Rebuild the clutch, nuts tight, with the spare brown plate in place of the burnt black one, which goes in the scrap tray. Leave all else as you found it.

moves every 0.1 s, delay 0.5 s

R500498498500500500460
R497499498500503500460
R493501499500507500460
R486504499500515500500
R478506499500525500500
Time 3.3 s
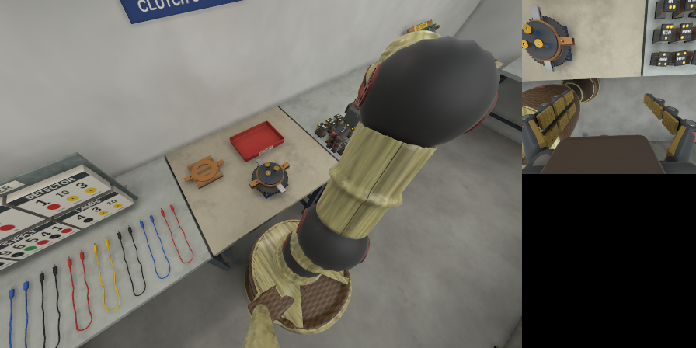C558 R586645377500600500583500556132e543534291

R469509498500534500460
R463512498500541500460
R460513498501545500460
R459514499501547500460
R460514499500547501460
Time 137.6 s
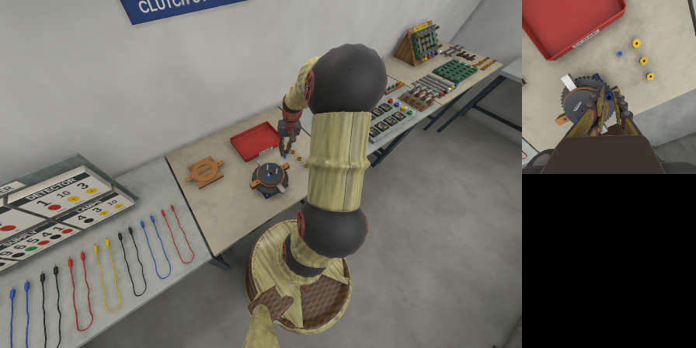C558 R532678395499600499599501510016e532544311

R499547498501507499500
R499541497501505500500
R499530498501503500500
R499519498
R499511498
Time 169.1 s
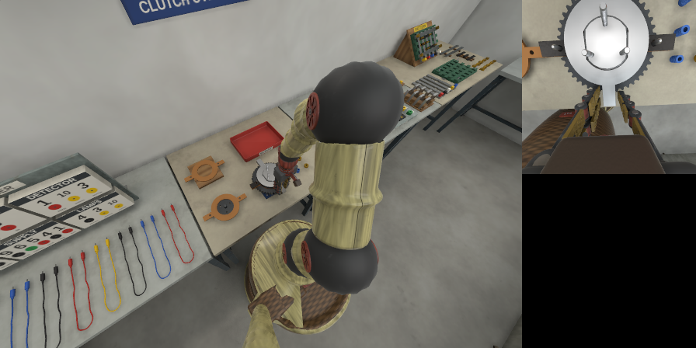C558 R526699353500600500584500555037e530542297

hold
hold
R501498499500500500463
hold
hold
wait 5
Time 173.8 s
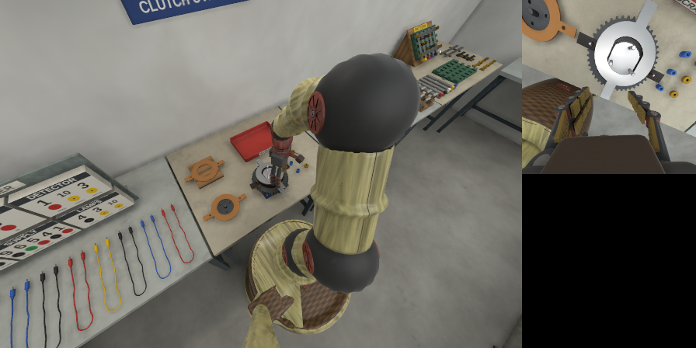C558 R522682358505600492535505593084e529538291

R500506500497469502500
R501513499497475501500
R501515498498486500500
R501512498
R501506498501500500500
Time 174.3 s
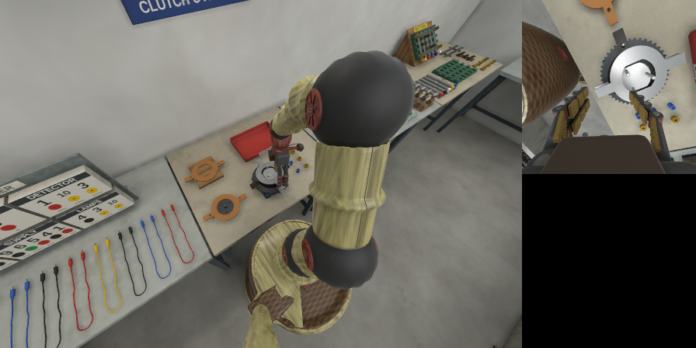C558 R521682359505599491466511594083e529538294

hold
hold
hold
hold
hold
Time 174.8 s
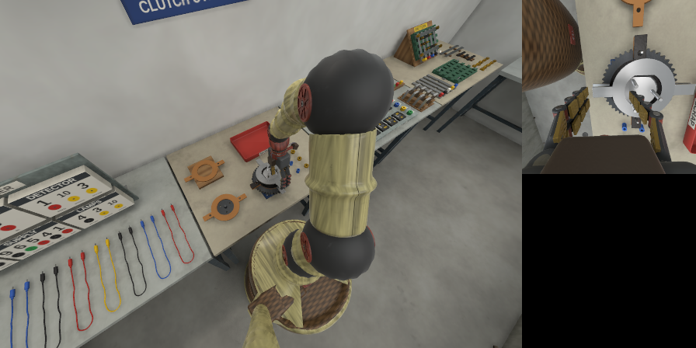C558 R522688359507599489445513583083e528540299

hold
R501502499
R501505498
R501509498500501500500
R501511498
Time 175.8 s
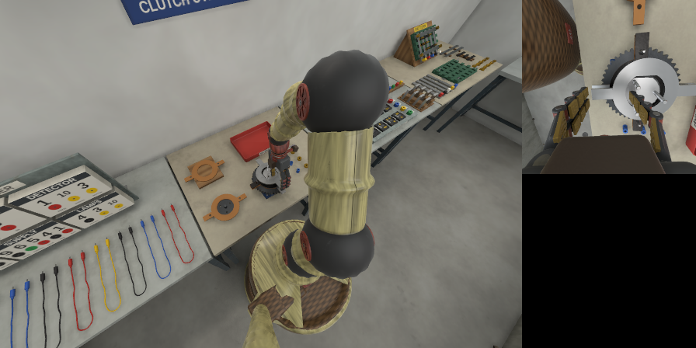C558 R522692359507599490446513583083e527541301

hold
R500499499500500500477
hold
hold
hold
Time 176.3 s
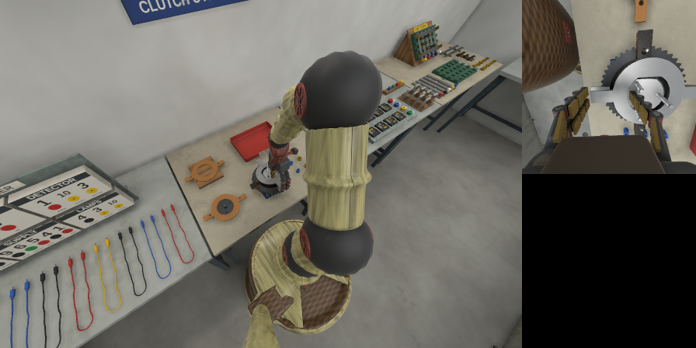C558 R522695359507599490446513584083e527542304

hold
R501499499
hold
hold
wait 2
R501494498501500501500
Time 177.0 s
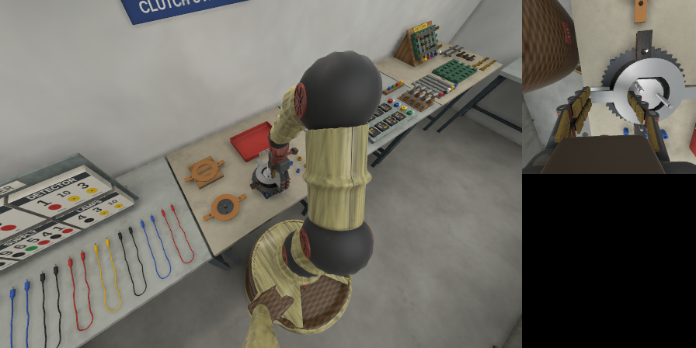C558 R522695359507599490446512584075e527542304

R502487497503500502500
R504476495507499505500
R503468491510499507500
R494462487508500505500
R481464484
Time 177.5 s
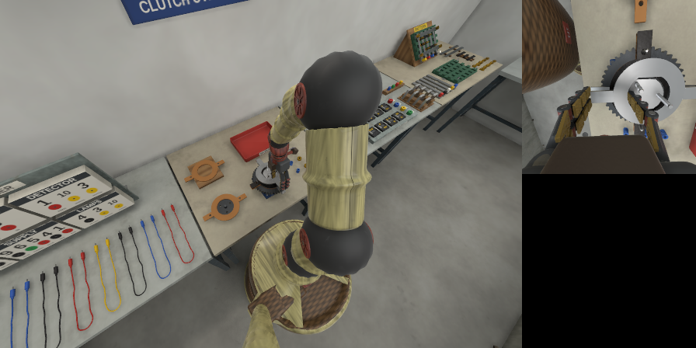C558 R522695359507599490446512583074e527542304

R466477480
R457492475
R454498471
R455497470
R455497469
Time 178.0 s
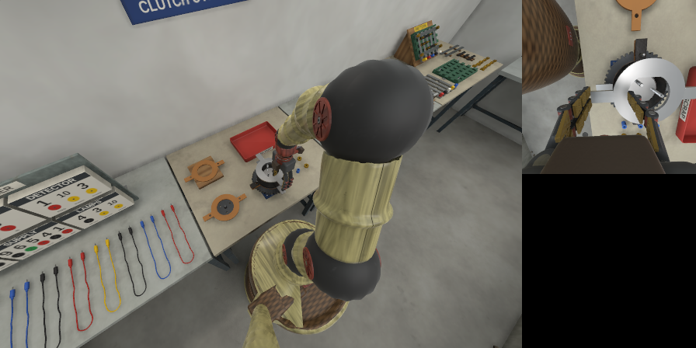C558 R521681354500600500445501584074e530536282

R455497470501500502500
R455497471
R455498471
R455502471
R457509472
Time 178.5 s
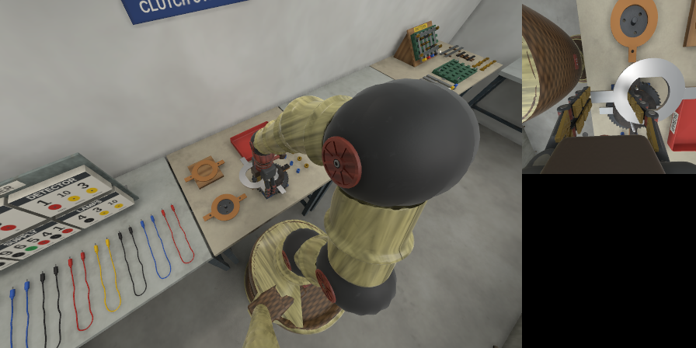C558 R499678340502600499445502584074e530535274

R466523478
R476537484
R489547492
R497549497
R501545499
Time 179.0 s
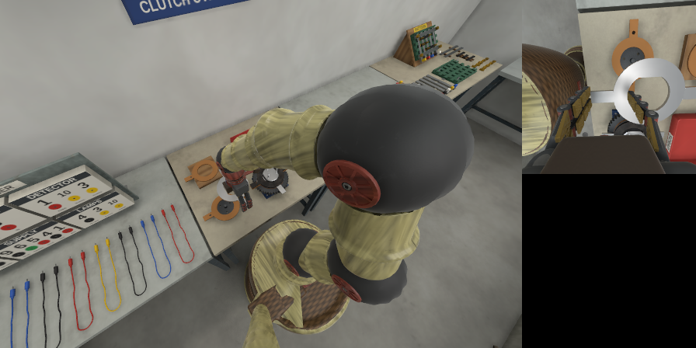C558 R475679324502600500445501584074e526535276

R501538499
R501527499
R502517499
R501509500
R502506500
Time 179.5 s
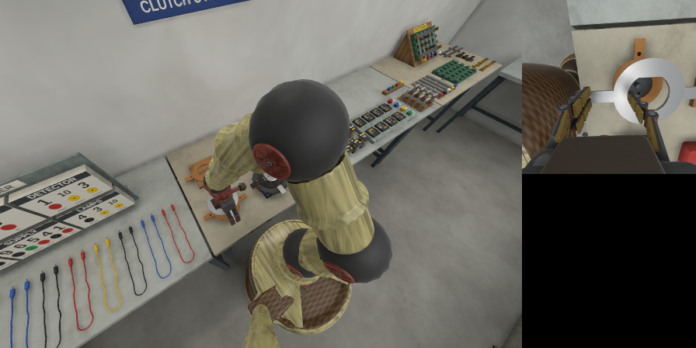C558 R467702319502600498445502583074e507544289

R501502500
hold
hold
hold
R502500500500500500510
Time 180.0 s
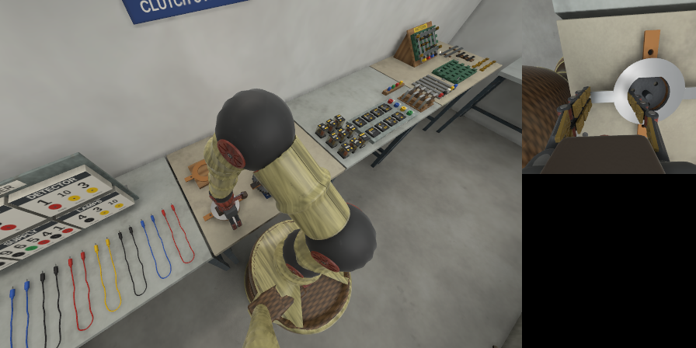C558 R466715319501600499445501584074e499550294

hold
hold
hold
hold
hold
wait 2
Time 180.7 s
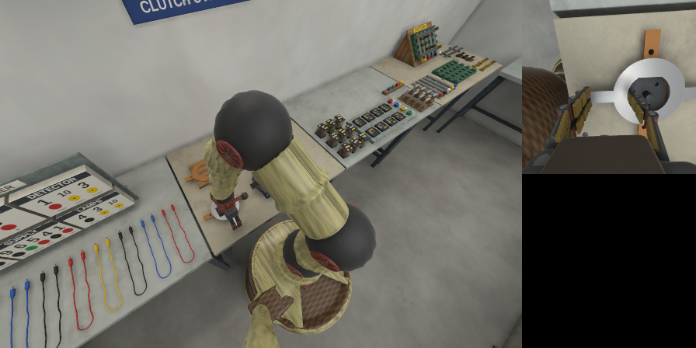C558 R466715319500600500445500584075e499550295

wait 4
R502492500500500500460
R502484500500500500460
R501471500500500500460
R501460500
R502452502
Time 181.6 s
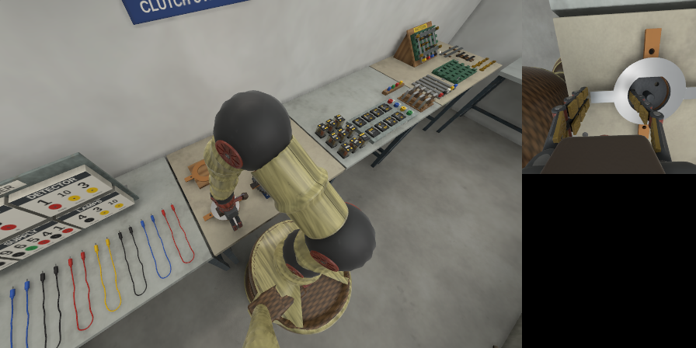C558 R466715319500600500445500584084e499550295

R504449505500500500460
R509450513500500500462
R514455521
R520465531
R526476539
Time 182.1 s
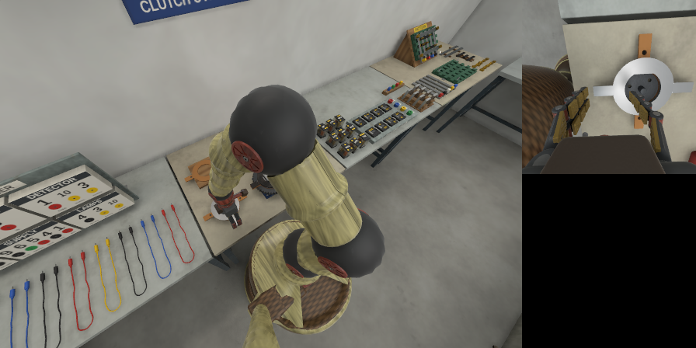C558 R467702319500600500445500584079e511541286

R529487544
R530495545500500499500
R531498545
R531500544
R528508540
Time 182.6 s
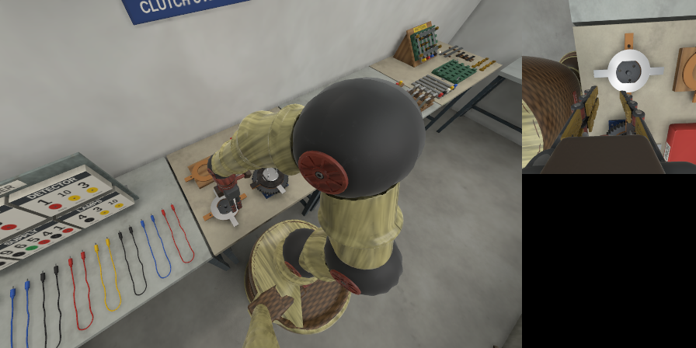C558 R472681328499600500445499584040e524536278

R524519533
R515533519
R506540507
R502535500
R501524499
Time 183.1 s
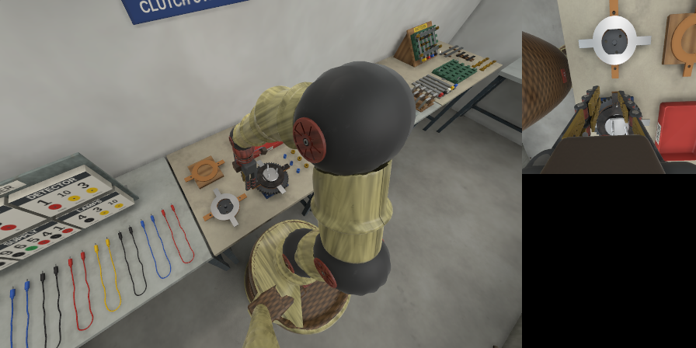C558 R487678351499600499445500584037e524536286

R501516498
R501512499
R501506499
R501501500
hold
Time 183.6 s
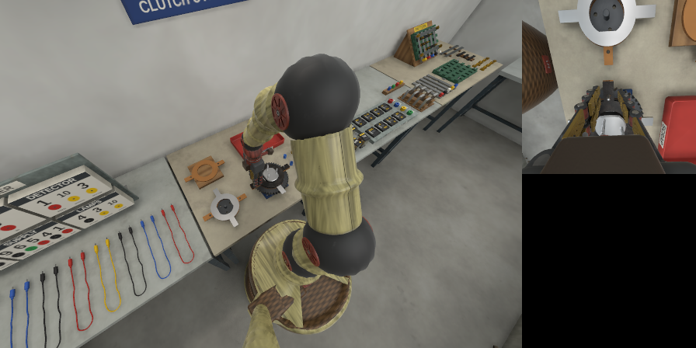C558 R493694359500600499445501584037e519542301

hold
R501498499500500500481
hold
hold
hold
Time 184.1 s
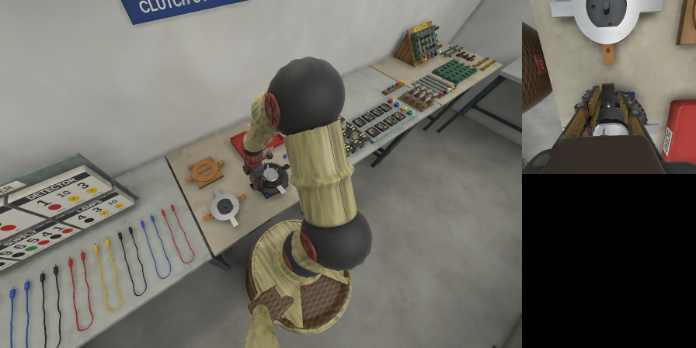C558 R493700359500600500445500584037e517545305

hold
hold
hold
hold
hold
R501499500500500500490
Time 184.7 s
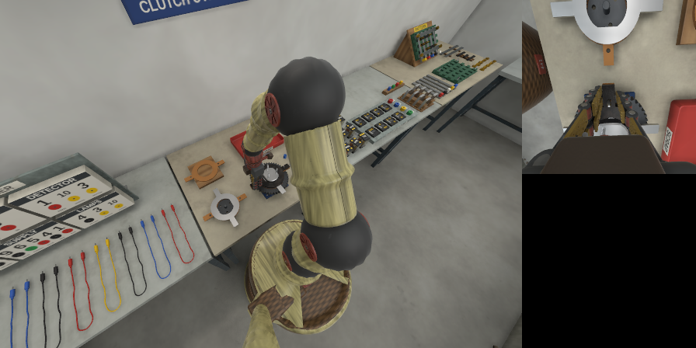C558 R493700359500600500445500584026e517545305

hold
hold
hold
hold
hold
R501493499
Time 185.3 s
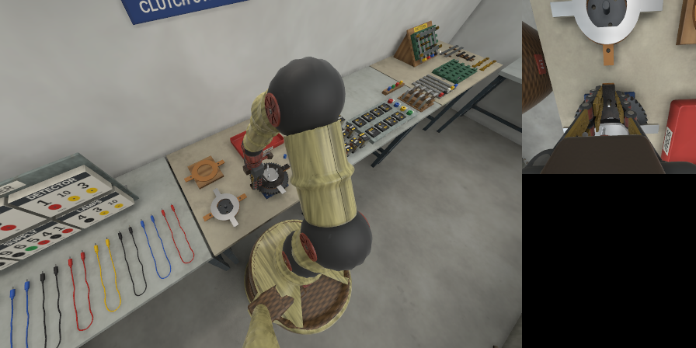C558 R493700360500600500445500584025e517545305

R501487499
R501480500
R501477499
R500474499
R500472501
R499467508
R497464517
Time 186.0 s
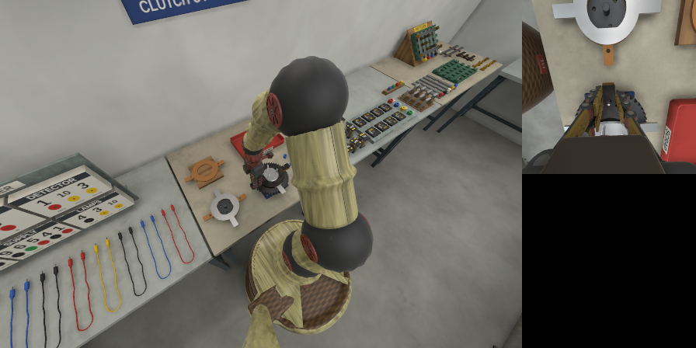C558 R493697359500600500445500584025e519543302

R494475532
R491491545
R489500552
R489500553
R490498551
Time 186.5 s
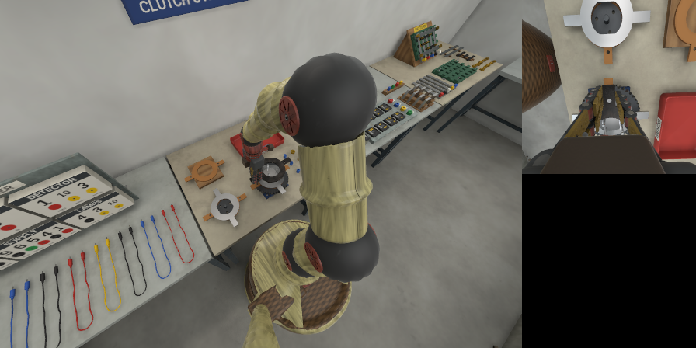C558 R492682362500600500445500584025e522538294

R490497550
R489497550
R489498551
R489498552
R489500551
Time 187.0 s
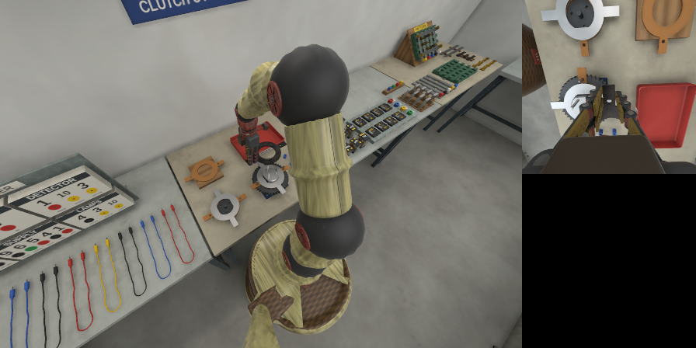C558 R487678386500600498445502583025e516544312

R490504549
R490512545
R492526535
R495539523502499500500
R498544510
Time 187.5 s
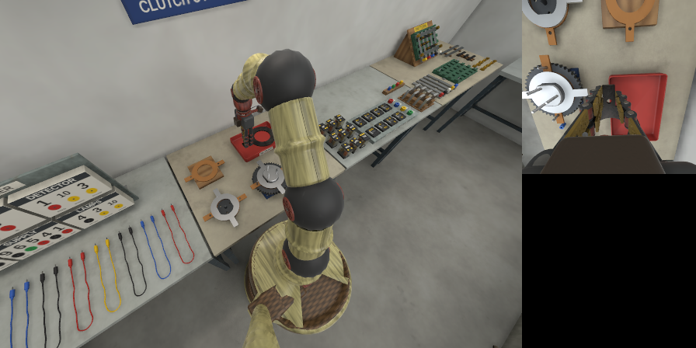C558 R481678411500600499445501583025e511553328

R499541501
R500529497
R500518497
R500506499
hold
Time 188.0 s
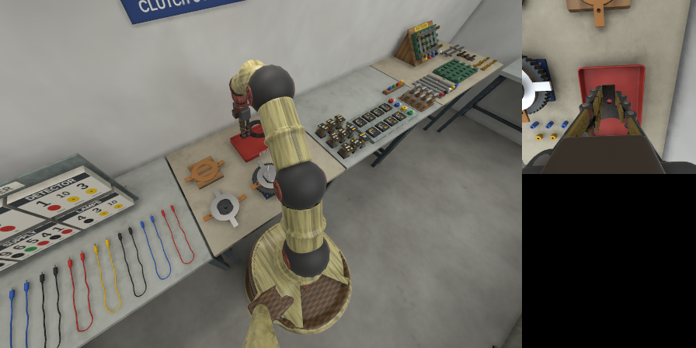C558 R476692432500600499444501583025e506571347

hold
hold
R500498498
hold
R499498497
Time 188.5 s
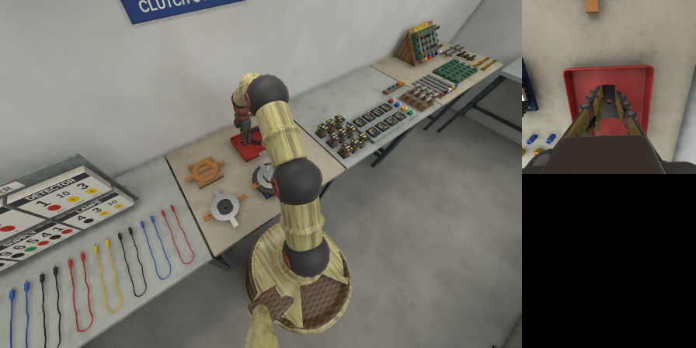C558 R476704433500600500444500583025e505576350

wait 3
R500503499
R500510498
R500519498
R500522499
R501519499
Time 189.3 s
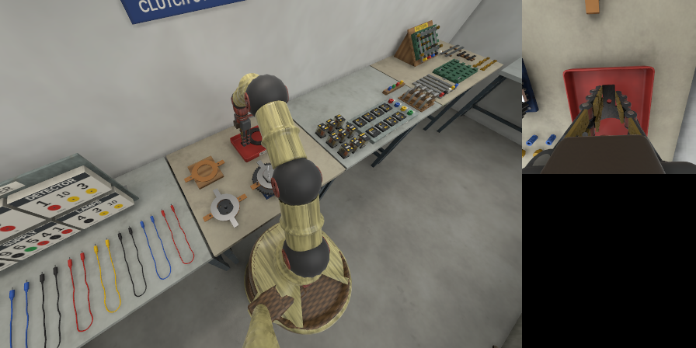C558 R476704432500600500444500583025e505576350

R501512499
R500508499
R500506498
hold
hold
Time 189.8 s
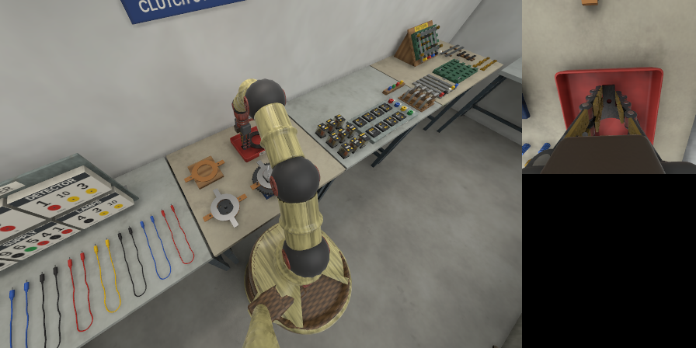C558 R476714432500600500444500583025e504581353

R500501499500500500511
hold
hold
hold
hold
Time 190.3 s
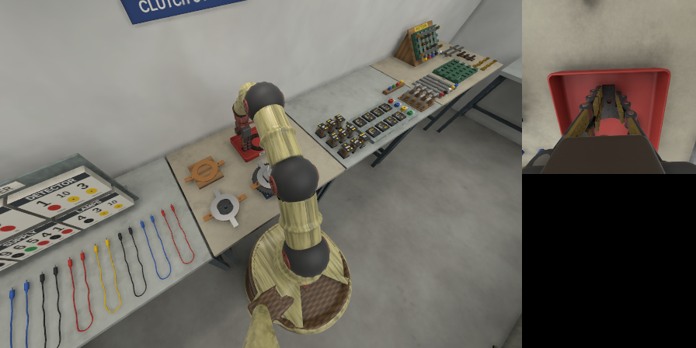C558 R476717433500600500444500583025e503583354

R501501497
hold
hold
R501495497
R501488497
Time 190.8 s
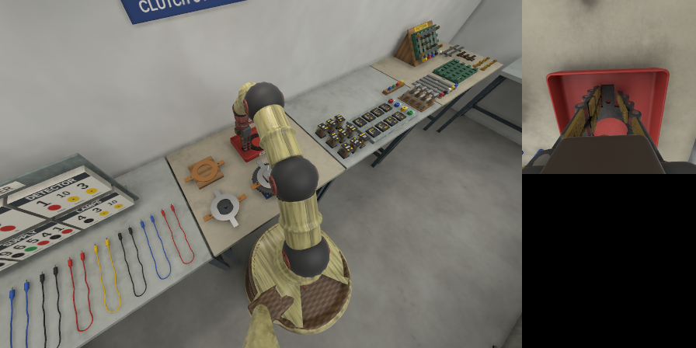C558 R476717433500600500444500583036e503583354

R498473497
R495461495
R484459487
R474466478
R465477472
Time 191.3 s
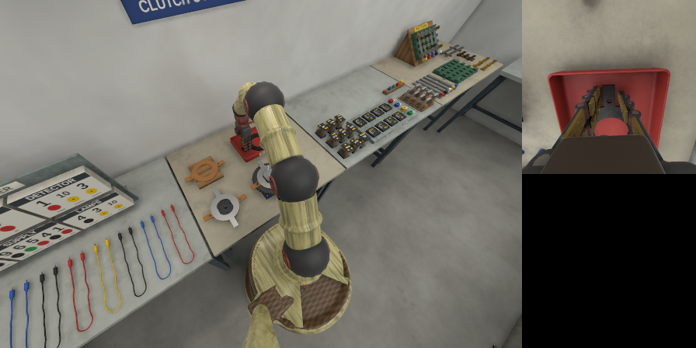C558 R476716432500600500444500583037e503582353

R460487469
R459494467
R459497467
R459498467
R459498468
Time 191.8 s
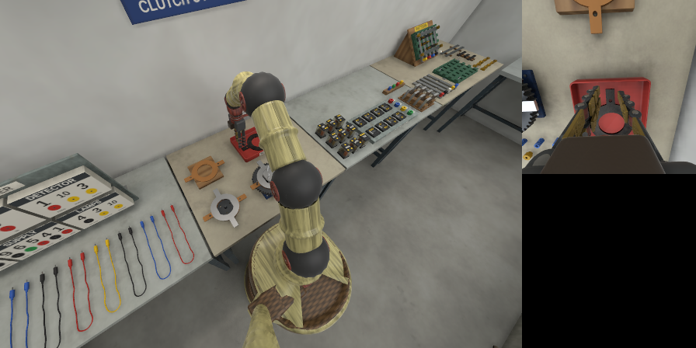C558 R465698425500600501444500583037e500570343

R460498468
R460499467
R460498468
R460498468
R460498468
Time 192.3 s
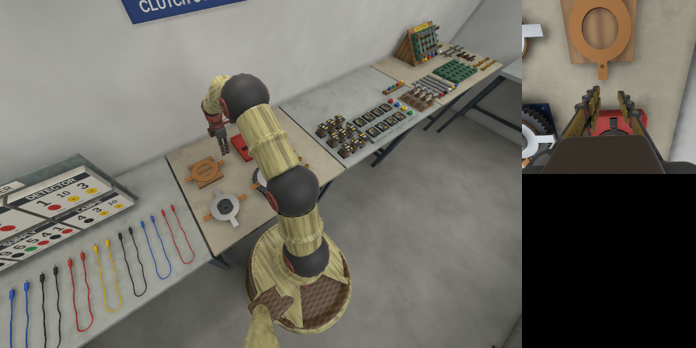C558 R443697407501600500444500583037e490567334

R460499468
R460501469
R462505469
R468512473
R476518480
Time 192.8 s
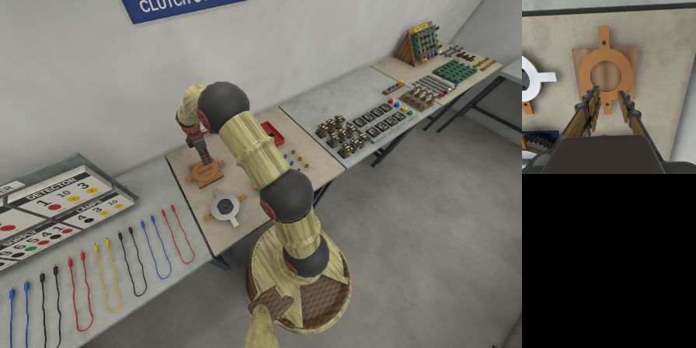C558 R421697390501600500444500583037e480567326

R488519489
R497513497
R502506500
hold
hold
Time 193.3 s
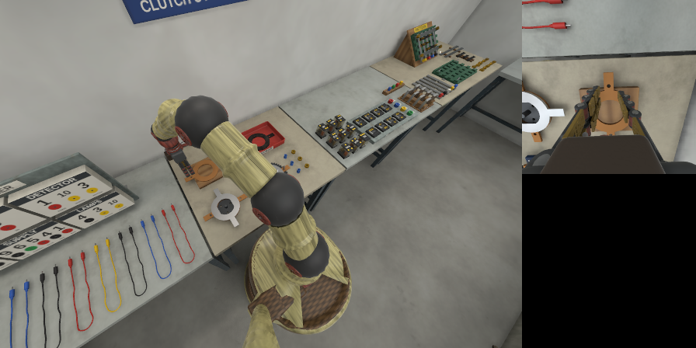C558 R403702376501600500444500583037e470572321

hold
hold
hold
hold
hold
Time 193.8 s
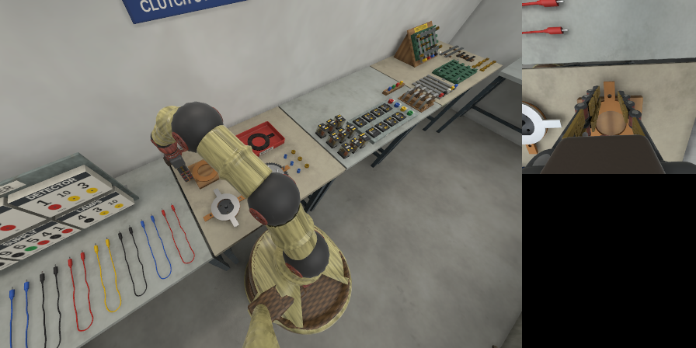C558 R402706375500600500444500583037e468574322

hold
R503497501
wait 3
R501502500
R501506500500501500500
R501511500
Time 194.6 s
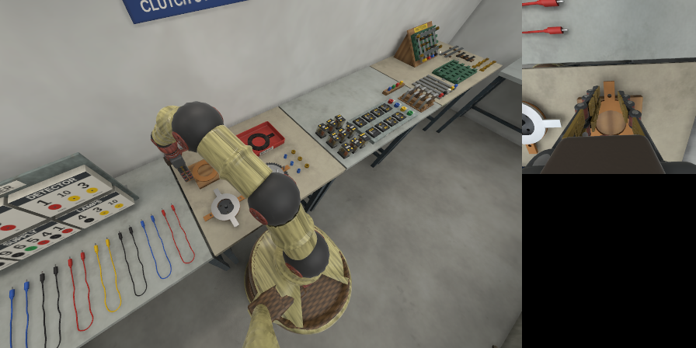C558 R402706375500600500444500583037e468574322

R500513500
R501512499
R502508499
hold
hold
hold
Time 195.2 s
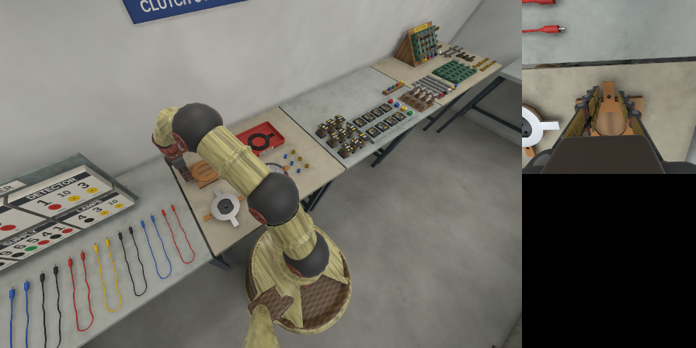C558 R402710376500600500445500583037e467577323

R501498500500500500481
hold
hold
hold
hold
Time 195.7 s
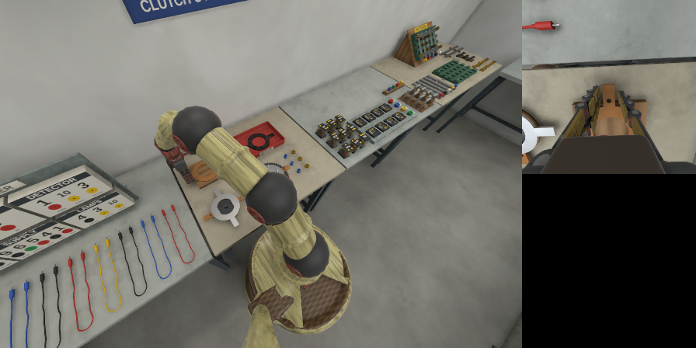C558 R402713375500600500445500583037e466578323

hold
hold
hold
hold
hold
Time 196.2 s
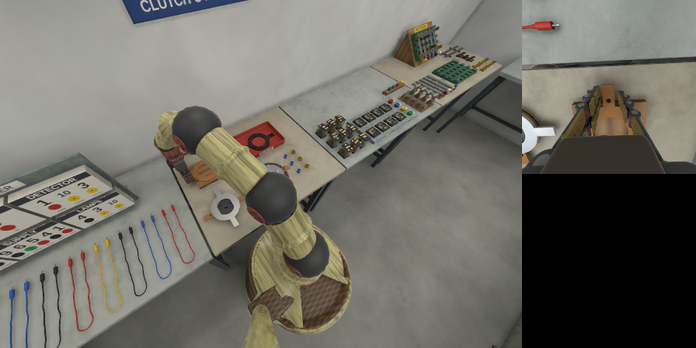C558 R402713375500600500445500583029e466578324

hold
hold
R501493499
R501485499
R501471500
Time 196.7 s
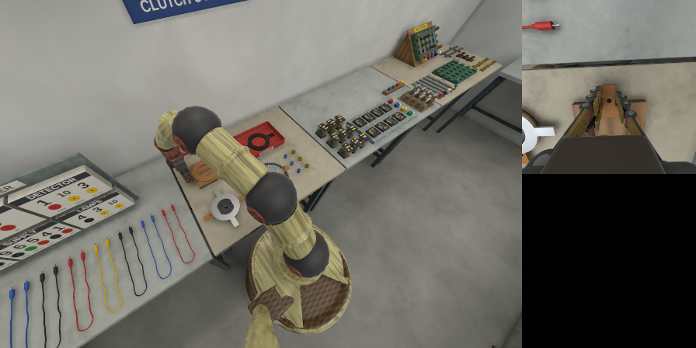C558 R402713375500600500445500583026e466578324

R502459500
R502450500
R503447500
R511448499
R521454496
R535466494
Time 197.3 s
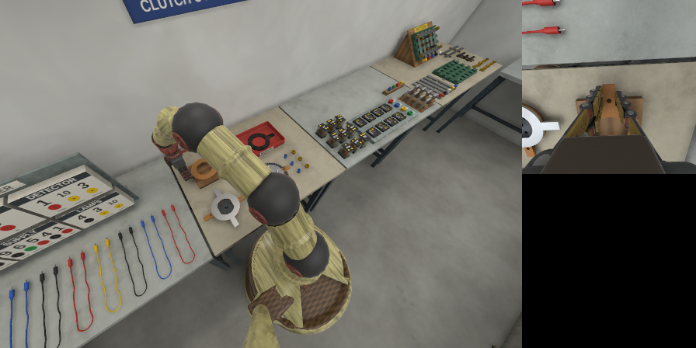C558 R402703375500600500445500583025e469572321

R546479492
R551491490
R552496490
R552498490
R552498491
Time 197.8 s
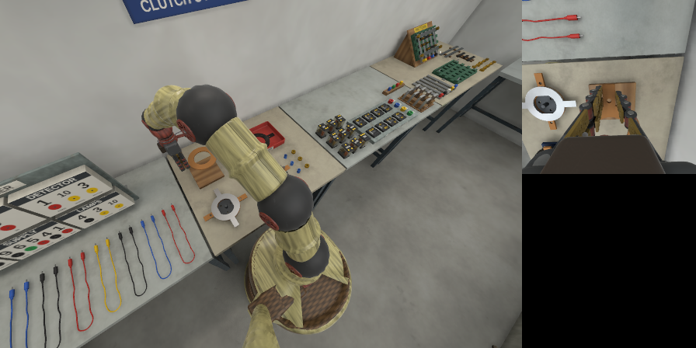C558 R408681374499600500445500583025e478561316

R553498491
R553499490
R553498490
R553498490
R552498490
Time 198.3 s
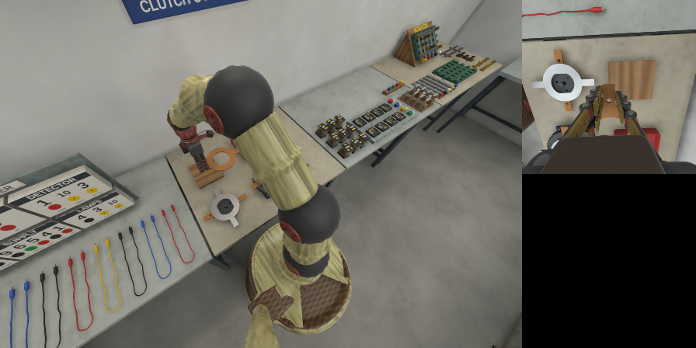C558 R434678370499600500445500583025e494549309

R552498490
R552498491
R552498491
R548499491
R542500493
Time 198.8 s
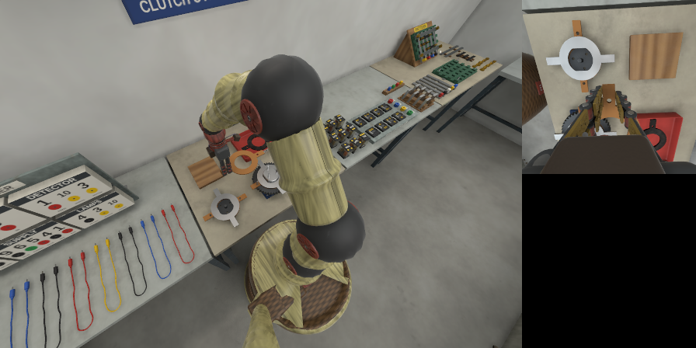C558 R461678365499600500445500583025e509542301

R529504495
R516506497
R506505499
hold
hold
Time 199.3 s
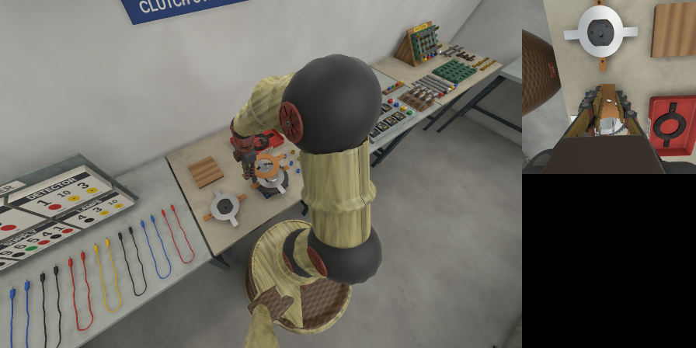C558 R489678360499600500445500583025e522538291

hold
hold
hold
R500498500
R500499500
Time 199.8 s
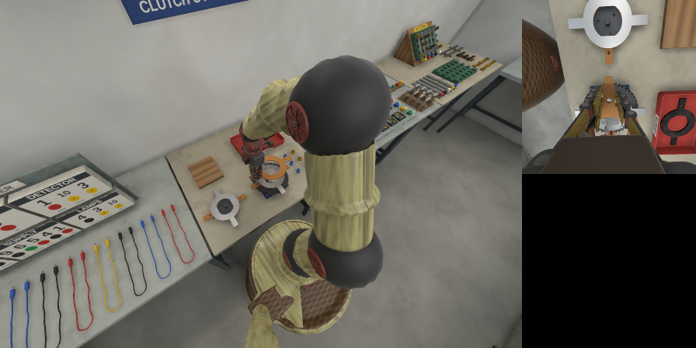C558 R493681359500600500445500583025e523538291

hold
hold
hold
R502504499
R503510500
R503517500
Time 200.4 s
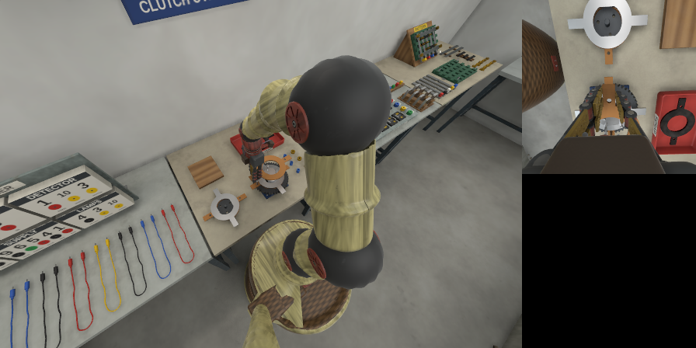C558 R493681360500600500445500583025e523538292

R502521500
R501519499
R501514499
R501511499
R501511498
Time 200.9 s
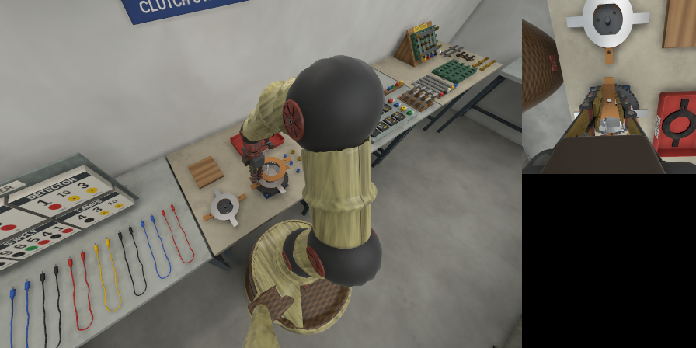C558 R493685360500600499445500583025e522540295

R501511499
R501511500
R501510500501500500500
R501508499
hold
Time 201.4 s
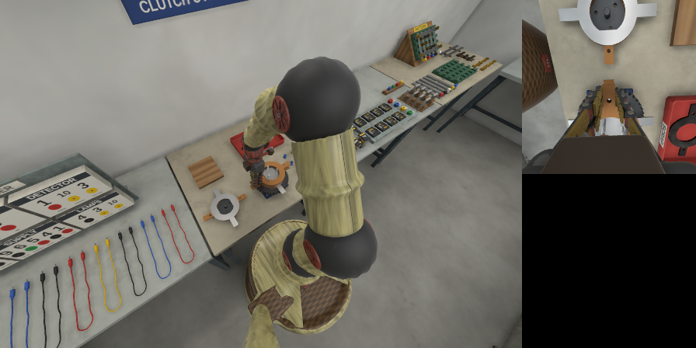C558 R493694360500600500445500583025e519543301

R501500499
hold
hold
R501500500500500500511
hold
